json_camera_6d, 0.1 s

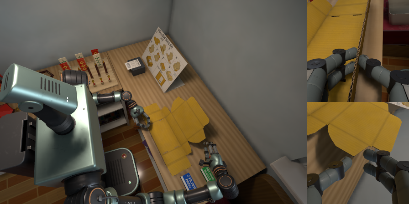R 282 239 878, -7 -43 90, 10 -90 -42, 16, tips 0 -17 146, 12 16 147, -12 16 147. L -45 157 1098, 54 83 12, -82 55 -13, 0, tips 0 8 145, 12 -7 146, -12 -7 146. Base. Camera 1082, 4 -50 -86
{"right": {"position": [0.282, 0.239, 0.878], "rotation": [-0.992, -0.065, -0.106, 0.104, -0.902, -0.419], "gripper": 0.016, "thumb": [0.000, -0.017, 0.146], "index": [0.012, 0.016, 0.147], "middle": [-0.012, 0.016, 0.147]}, "left": {"position": [-0.045, 0.157, 1.098], "rotation": [0.177, 0.026, -0.984, -0.823, 0.552, -0.134], "gripper": 0.000, "thumb": [0.000, 0.008, 0.145], "index": [0.012, -0.007, 0.146], "middle": [-0.012, -0.007, 0.146]}, "base": [0.000, 0.000, 0.000]}

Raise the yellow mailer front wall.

{"right": {"position": [0.283, 0.243, 0.885], "rotation": [-0.987, -0.099, -0.128, 0.144, -0.899, -0.414], "gripper": 0.016, "thumb": [0.000, -0.018, 0.146], "index": [0.012, 0.016, 0.147], "middle": [-0.012, 0.016, 0.147]}, "left": {"position": [-0.045, 0.157, 1.098], "rotation": [0.179, 0.027, -0.983, -0.823, 0.552, -0.135], "gripper": 0.000, "thumb": [0.000, -0.002, 0.141], "index": [0.012, -0.001, 0.144], "middle": [-0.012, 0.007, 0.139]}, "base": [0.000, 0.000, 0.000]}
